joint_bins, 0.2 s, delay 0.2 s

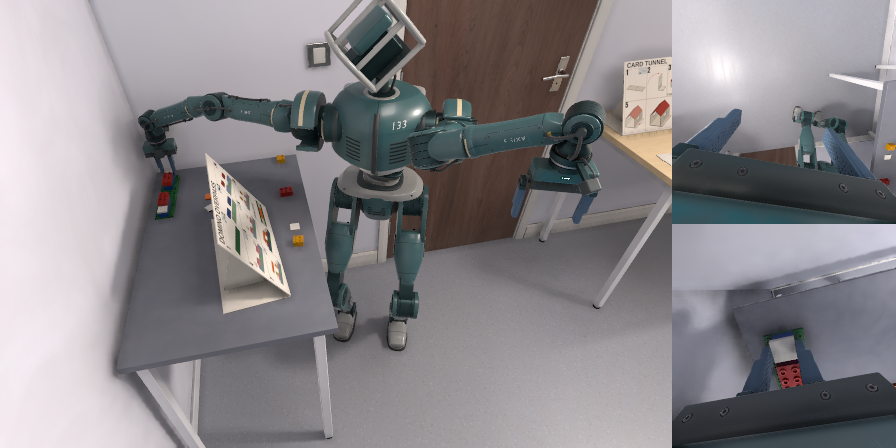R joints 73 102 -146 25 -19 70 -116, -29 -822 48, 0 0 -100, -39 92 0, 31. L joints 110 -20 72 86 71 115 107, 424 391 377, 0 0 -100, 0 -100 0, 110. Torso joints 367. Base. Camera 1144 105 947, -72 -16 -67, -20 98 -3

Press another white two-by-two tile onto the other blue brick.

127 128 129 129 127 127 129 0 128 128 128 128 128 128 128 255 128 128 128 128
